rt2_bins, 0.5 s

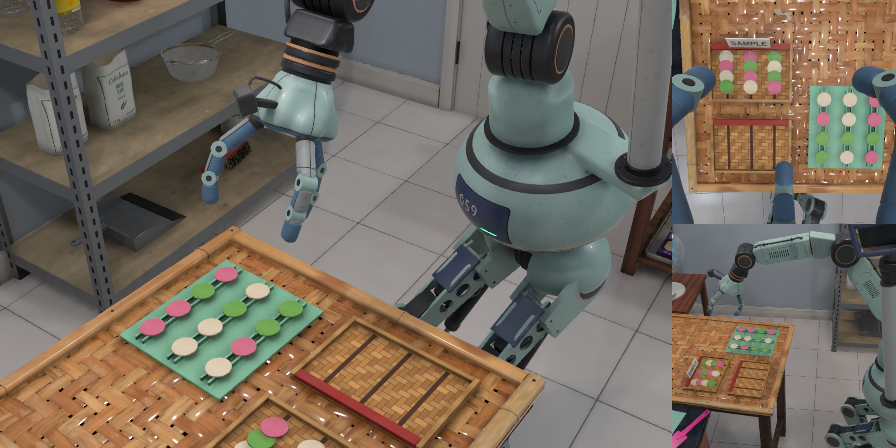R 590 260 328, 44 16 -88, -11 -97 -23, 111, tips 0 -64 147, 55 32 147, -55 32 147. Base. Camera 930 944 853, -43 -69 -58, -85 53 0

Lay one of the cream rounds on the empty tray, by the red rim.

0 139 110 88 108 125 165 122 128 137 128 115 120 128 142 120 128 128 128 128
